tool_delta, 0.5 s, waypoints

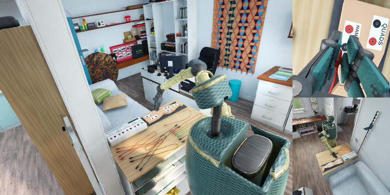R -20 977 1506, -30 94 -16, -47 0 88, 11. Base. Camera 1954, -6 48 88, 99 13 0

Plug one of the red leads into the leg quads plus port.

R520561503501459495489 B500500500
